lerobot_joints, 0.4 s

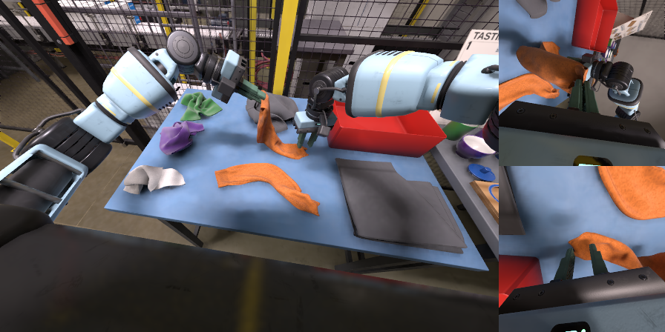R joints 129 14 -124 68 -65 67 27, 611 -122 72, -1 1 -100, -30 95 1, 29. L joints 97 29 -56 79 109 -65 38, 611 43 233, 8 -87 -49, -3 -49 87, 3. Torso joints 403. Base. Head 8 54. Camera 187 11 498, 57 9 -81, 15 -99 0
{"right_j1.pos": 129.2, "right_j2.pos": 13.9, "right_j3.pos": -124.2, "right_j4.pos": 67.5, "right_j5.pos": -64.8, "right_j6.pos": 67.0, "right_j7.pos": 27.4, "right_grip.pos": 26, "left_j1.pos": 96.6, "left_j2.pos": 29.5, "left_j3.pos": -55.5, "left_j4.pos": 79.3, "left_j5.pos": 109.4, "left_j6.pos": -64.6, "left_j7.pos": 38.5, "left_grip.pos": 2, "t1.pos": 403.4, "forward.pos": 0.0, "left.pos": 0.0, "turn_left.pos": 0.0, "pan.pos": 8.5, "tilt.pos": 54.5}

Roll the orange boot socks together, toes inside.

{"right_j1.pos": 126.9, "right_j2.pos": 10.2, "right_j3.pos": -124.7, "right_j4.pos": 60.1, "right_j5.pos": -63.0, "right_j6.pos": 67.8, "right_j7.pos": 37.6, "right_grip.pos": 26, "left_j1.pos": 96.6, "left_j2.pos": 29.5, "left_j3.pos": -55.5, "left_j4.pos": 79.3, "left_j5.pos": 109.4, "left_j6.pos": -64.5, "left_j7.pos": 38.4, "left_grip.pos": 0, "t1.pos": 403.4, "forward.pos": 0.2, "left.pos": 0.0, "turn_left.pos": 0.0, "pan.pos": 8.3, "tilt.pos": 54.5}
